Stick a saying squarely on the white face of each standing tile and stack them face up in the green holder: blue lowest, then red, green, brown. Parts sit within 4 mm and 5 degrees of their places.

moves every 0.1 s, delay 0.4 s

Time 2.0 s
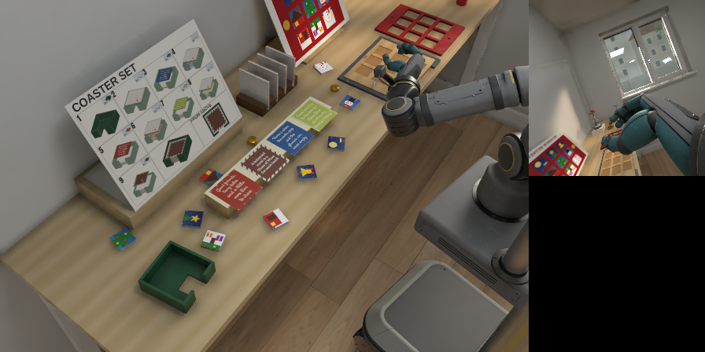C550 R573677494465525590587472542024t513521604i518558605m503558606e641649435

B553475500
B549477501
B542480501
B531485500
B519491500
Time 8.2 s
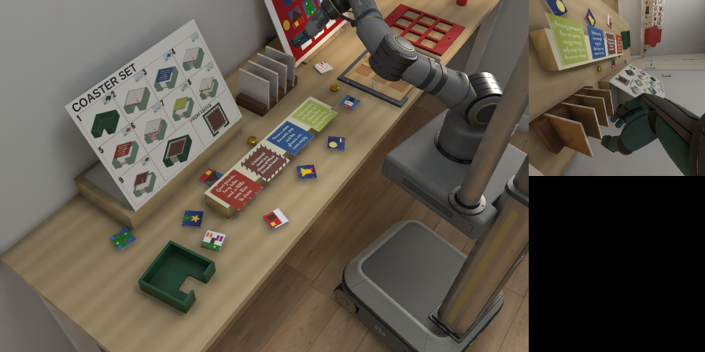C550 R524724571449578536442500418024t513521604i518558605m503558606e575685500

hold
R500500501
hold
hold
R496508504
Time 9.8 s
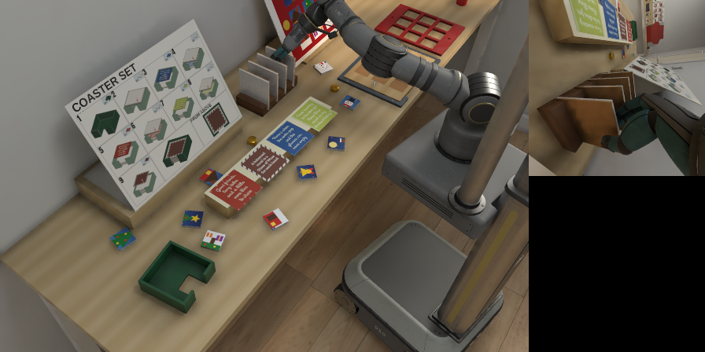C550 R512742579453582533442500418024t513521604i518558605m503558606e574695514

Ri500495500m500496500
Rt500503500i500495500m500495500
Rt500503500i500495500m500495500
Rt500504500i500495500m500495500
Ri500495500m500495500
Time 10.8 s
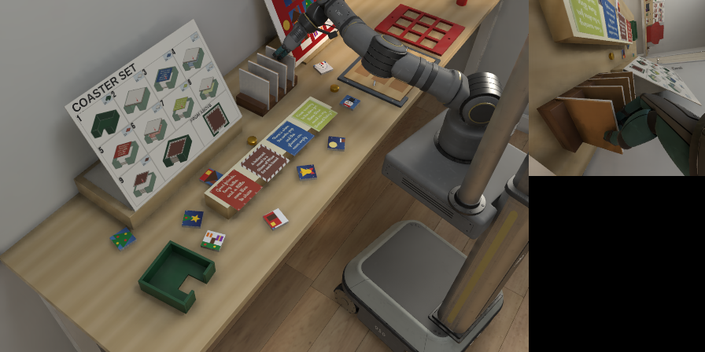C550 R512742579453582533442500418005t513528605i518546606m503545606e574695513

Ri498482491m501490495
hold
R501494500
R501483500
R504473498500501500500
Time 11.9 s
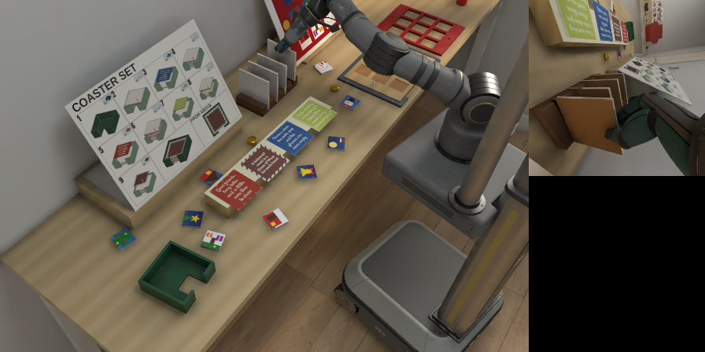C550 R514734578453582534441499419001t514532603i518545605m505545605e574691511

R541494472496517509500
R539495474496516508500
R534496477496514507500e518489464
R525497484497510505500
R513498492
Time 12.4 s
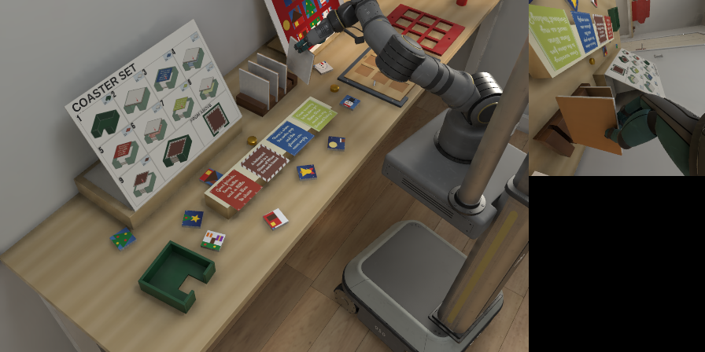C550 R529728567451577541425487435001t514532603i518545605m505545605e578679490

hold
hold
hold
Rt502526487i498481490m499489494
hold
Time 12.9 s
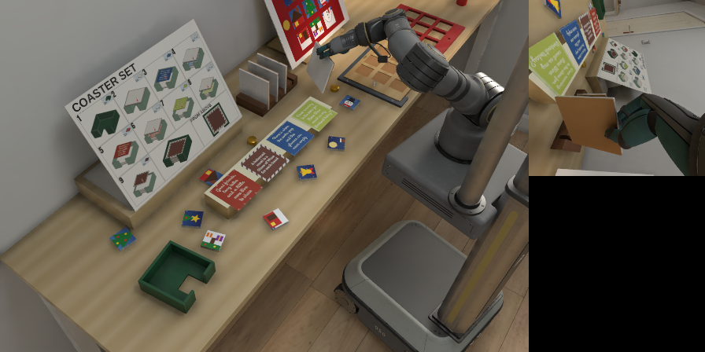C550 R543726557452574547416476452001t514532603i518545605m505545605e586674476

B498503500
B495509500
B492515500
R500499499 B489522500
B485528500
B481533499
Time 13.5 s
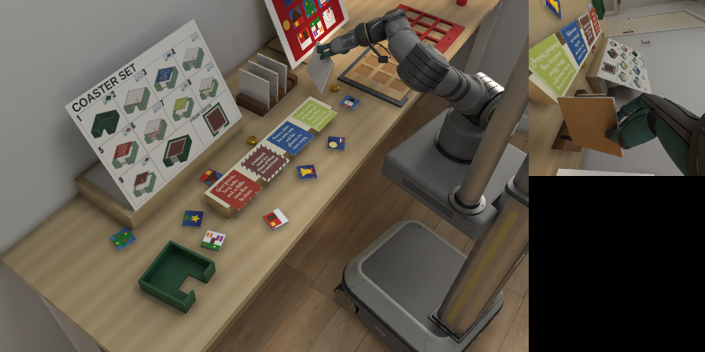C550 R543726557452574547416476452001t513531604i518545605m501544605e586674475

B479538499
B476543500
B474548500
B472552499
B470555499
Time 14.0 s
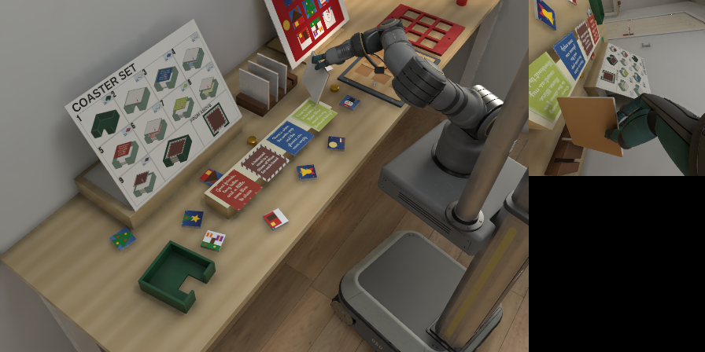C550 R538726543452574547416476452001t513531604i518545605m501544605e581674461

B468558499
B466561500
B465562500
B465563499
B466563499
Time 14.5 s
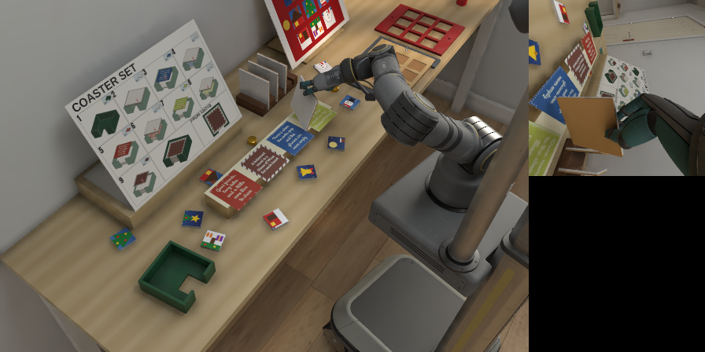C550 R528726515452574547416476452001t513531604i518545605m501544605e571674433

Rt501526487i498480489m503489493 B466563499
B466562499
B467560500
Rm499490495 B468558500
B470555499
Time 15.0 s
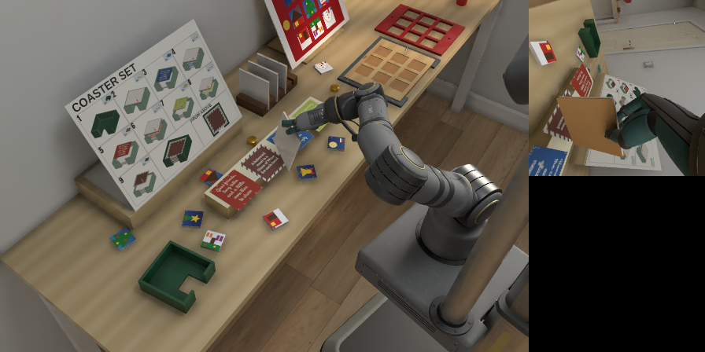C550 R516726479452574548415476452001t513531604i518545605m501544605e558674397

B472551499
B474547500
B476543500
B479538499
Rt502526487i499481490m498489494 B482533499
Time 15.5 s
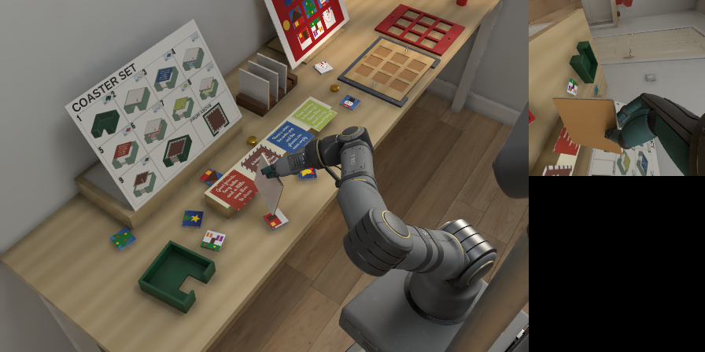C550 R504726444452574548415476453001t513531604i517544605m507545605e546674362

B485527500
B488521500
B492515500
B496508500
hold
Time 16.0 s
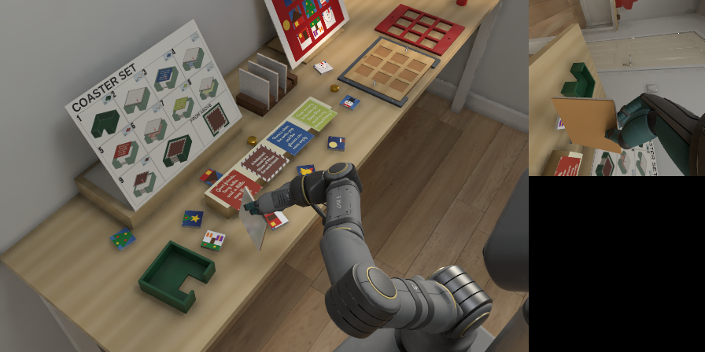C550 R495726420452574548415476453001t513531604i517544605m506545605e537674338

hold
hold
Rt503526487m498488493
hold
hold
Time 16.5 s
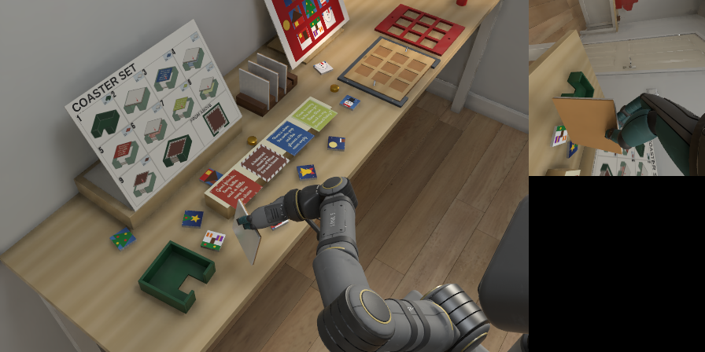C550 R493726413452574548415476453001t513531604i517545605m506545605e534674331

R490502497499506504500
R480504493497513507500
R473505490496518510500
R473506490496519511500
R472506490496519511500e508513471
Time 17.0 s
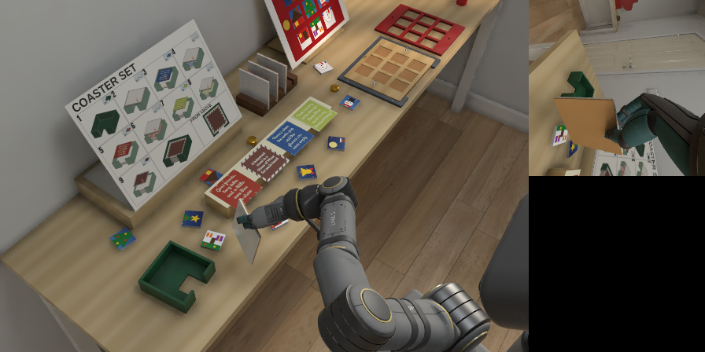C550 R493726413452574548415476453001t513531604i517545605m505545605e534674331

R472506490496519511500
R471506489496519511500
R472506489496519511500
R472506489496519511500
R471506490496519511500
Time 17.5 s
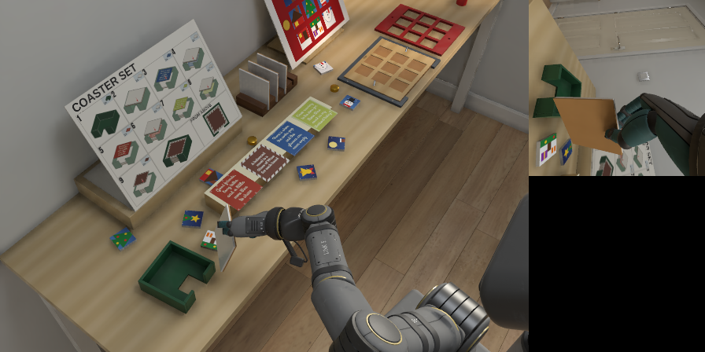C550 R481729409455570555411461477001t513531604i517545605m505545605e538676320

R471506490496520511500
R471506490496520511500
R472506490497519511500
R474506490497516510500
R483505493498511506500
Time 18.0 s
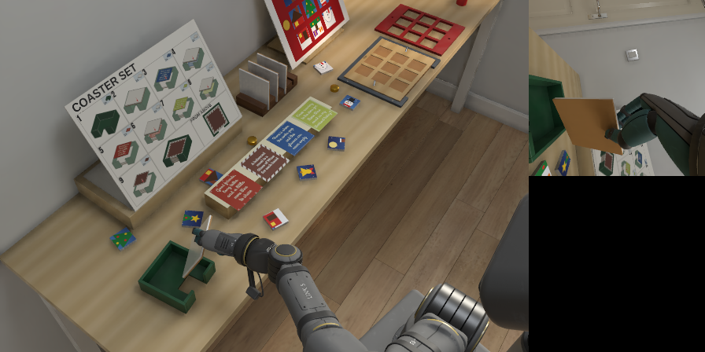C550 R468731405462567564416446507001t513531604i517545605m505545605e540686309

hold
hold
hold
R499504502
R498509503500501499500e497504502
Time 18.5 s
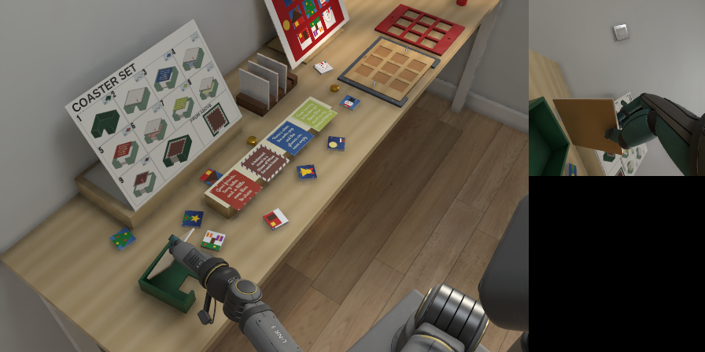C550 R456734400470565570431435531001t513531604i517545605m505545605e539705302

R499512503e497503502
R500511503501501499500e496501504
R500511502e497501503
R499511502502501499500t504526487i499482491m499487493e497501503
R497513500503502499500e496501504
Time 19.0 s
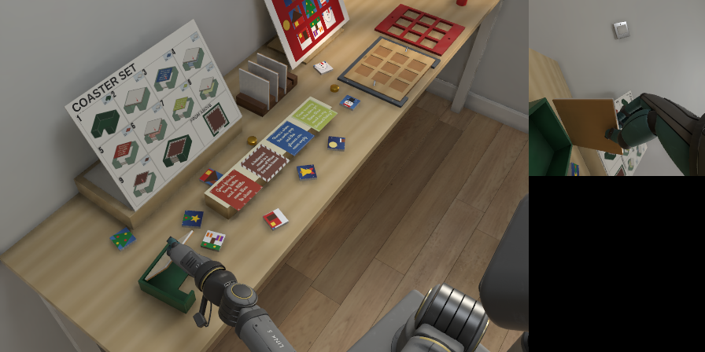C550 R455736400471565570431435532001t513531604i517545605m505545605e539707303

R495516498504503498500e495502505
R493518497504504497500m500489493e494501506
R493518497504504497500e493496508
R496512499503503498500i498481490m500492495e494495507
R499506500t500527487m502496498e497496504
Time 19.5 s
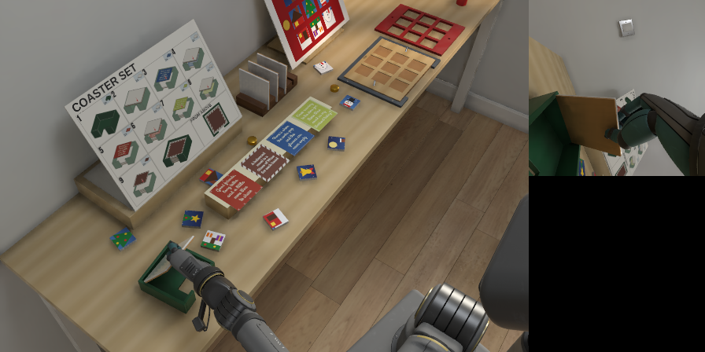C550 R454742401474564572431435532001t514531604i518545605m504544605e537708304

hold
hold
Rt498527487m501495497
R500499501
R501493501499499500500e501492500
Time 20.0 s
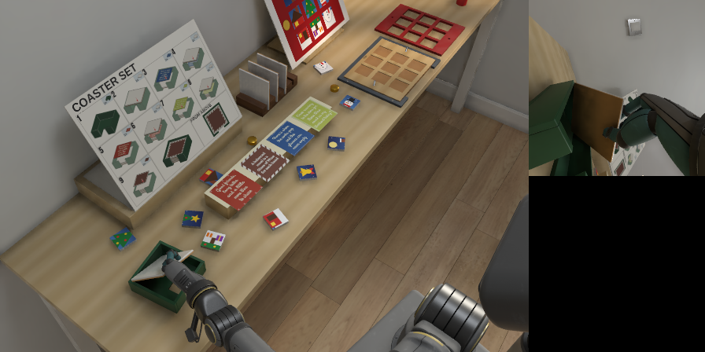C550 R452748400479560577430436532000t517531604i518545605m502541603e535707307

R502487501e502483501
R504483502499499501500e502477503
R504482501499499501500t497527486m500493496e503475504
R504481501498499501500e504473505
R504481500e505473506
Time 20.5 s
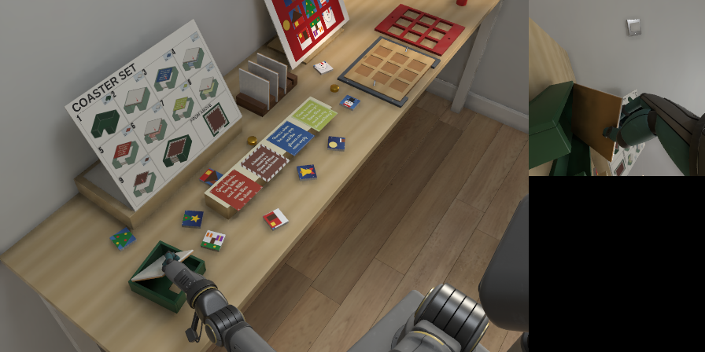C550 R452747400479561577430436532000t517531604i519546605m505542604e535706307

R504481501499499501500t499526487i497482491m498489494e506477504
R504483501499499501500
R503488501
Rt502526487m503490495
hold
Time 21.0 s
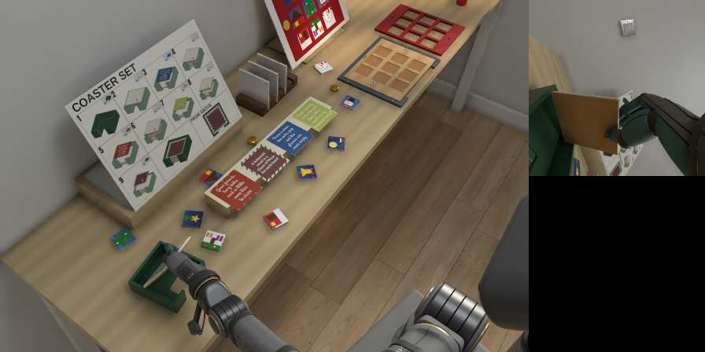C550 R454738399477562575431436532001t514531604i519545605m506545605e537694308

hold
R495500501503499500500
R491501502507498501500m501489494
R488501503508498501500e492513502
R490501503508499501500e492510504
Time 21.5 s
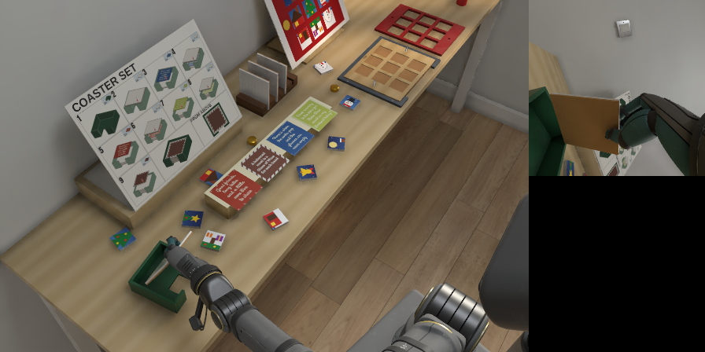C550 R455735399476563574431435532001t512531604i518544605m503545605e538689309

R494500502505499501500e495504504
hold
hold
hold
hold
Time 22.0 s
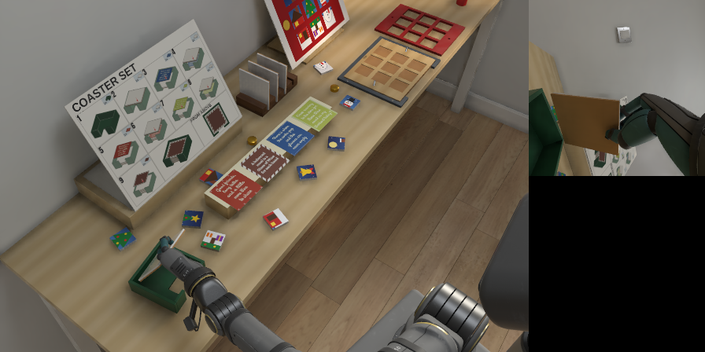C550 R450735400474555580431432524001t512531604i518544605m501545605e536693310

R500504501500501500500
R499508502499502500500e496500505
R499510503500502500500e495498507
R500509503501502500500e495498507
R500510502502502500500
R498511500502502499500
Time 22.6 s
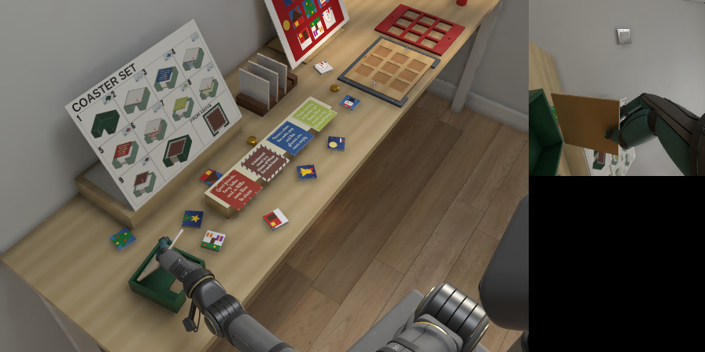C550 R450736400474554580431432523001t512531604i518544605m501545605e535694310

R496514499503502498500
R495515498503503498500
R494516497504503498500
R495515497504503498500
R497511498i498482490m503488493
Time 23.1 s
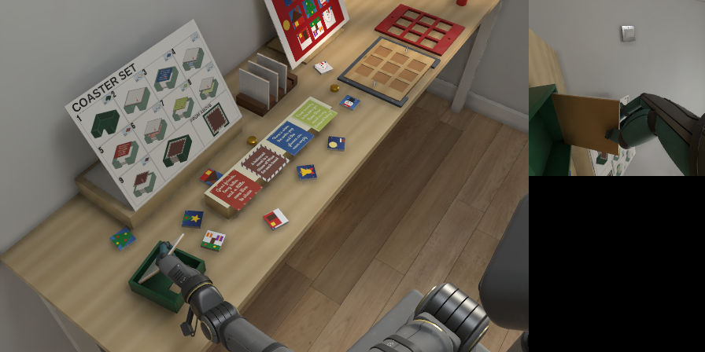C550 R449741401477552582431432524001t512531604i518544605m501545605e532695313

R499505500501501500500
hold
hold
hold
R500499501493498502500t501514495i500490496m500494497
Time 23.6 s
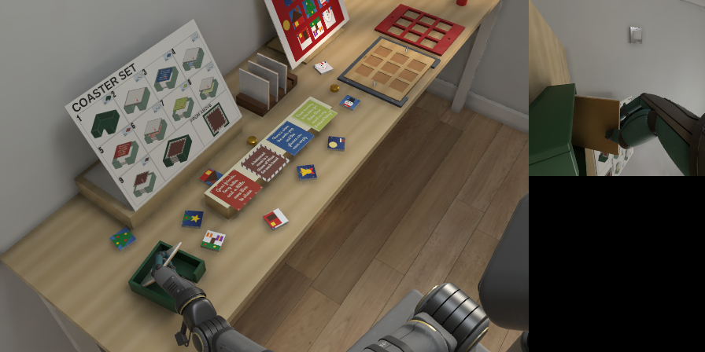C550 R447748400482548586430432524001t512531604i518544605m502545605e530700314

R500499501487496503500t499500500i501500500m499500500
R500500502482494504500t500499500i500501500m500501500
R501502502480492504500t500499500i499502500m500502500
R503505502480491502500t501499500i500502500m500502500e503478507
R506507502480490500500t501498500i499503500m500503500e501463522
R507509502481489499500t501492500i500510500m500509500
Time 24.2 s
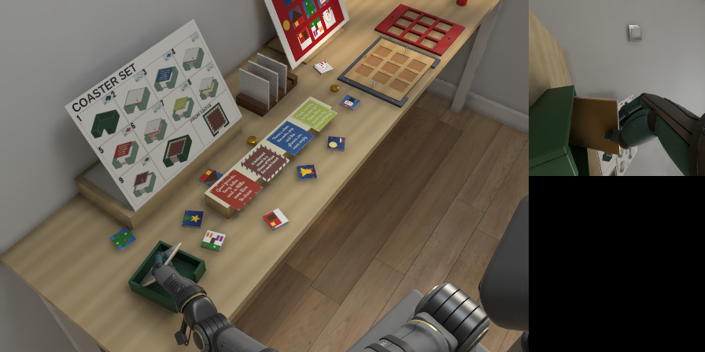C550 R447748400479554582431433527002t512530604i518545605m503545605e530699315

R506510502481489499500t501485499i500515500m500514500
R505510501481489499500t501480499i500516500m500515500
R504510500482490499500t501483499i500511500m500511500e502472541
R503510500484492499500t500487499e502482533
R503511500486493498500e501489527
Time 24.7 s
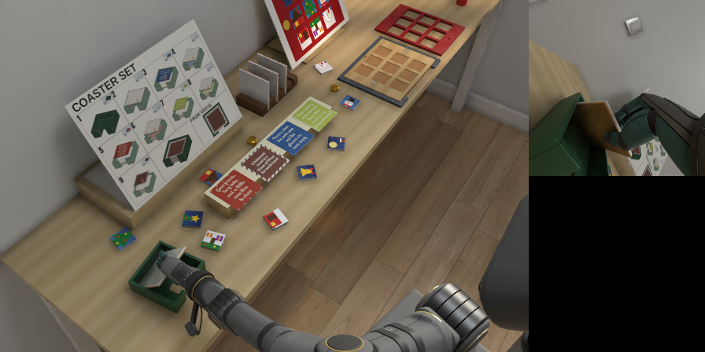C550 R448751399468575558428441537011t512526604i517549605m503550605e531686321

R503511501488495497500t499498500e501492525
R503511501490496496500t499502500e500494522
R503511501491497497500t499504501e500496518
R504510500493498497500t500506501e499498514
R505509499t500506501e499501506
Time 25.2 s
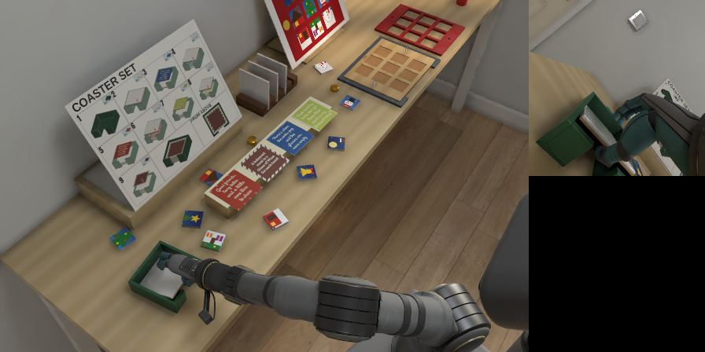C550 R450757398463588531422453540049t513503603i517565605m503565605e532674338

R506507498498499499500t500506500e498503499
R507506498t500506500e499503494
R508503497t500505500e500502491
R511496496501500502500t500504500e503499486
R513487494502500505500t500503500e506496479
